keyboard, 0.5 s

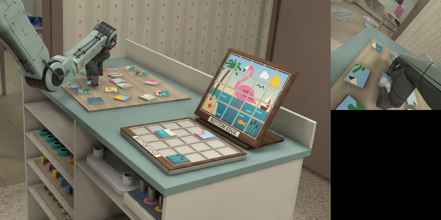R -255 599 1862, 0 100 0, -34 0 94, 30, tips 22 22 129, 22 90 130, 8 53 89, -14 49 80. Base. Camera 611, 2 35 94, 100 -7 0

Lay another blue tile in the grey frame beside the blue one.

> x18 thumb 0 5 -1 index 1 -4 -2 middle 0 0 -3 ring 0 0 -2
